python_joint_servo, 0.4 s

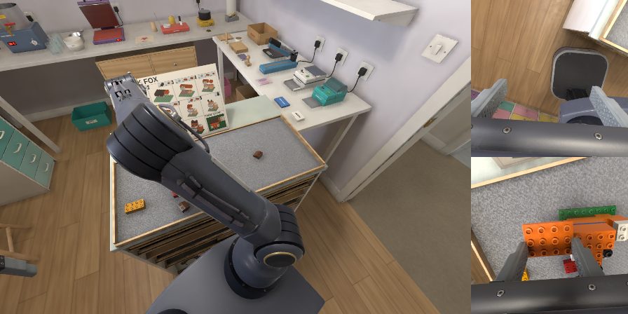R joints -46 56 -61 70 28 76 20, 558 -109 156, 1 0 -100, -44 -90 -1, 56. L joints -1 -6 0 109 -20 79 5, 328 291 234, 0 0 -100, 0 -100 0, 110. Torso joints 533. Base. Head -40 52. Camera 29 -48 660, 47 -40 -79, -65 -76 0
right.servo_j([-0.811, 0.973, -1.073, 1.224, 0.483, 1.326, 0.344])
right.gripper.move(0.056)
left.servo_j([-0.015, -0.113, -0.003, 1.901, -0.356, 1.372, 0.086])
left.gripper.move(0.110)
torso.move(0.533)
base.move(0.000, 0.000, 0.000)
head.move(-0.706, 0.911)

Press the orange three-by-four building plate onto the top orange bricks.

right.servo_j([-0.901, 0.844, -1.156, 1.488, 0.427, 1.224, 0.254])
right.gripper.move(0.047)
left.servo_j([-0.015, -0.111, -0.003, 1.900, -0.357, 1.371, 0.087])
head.move(-0.705, 0.911)
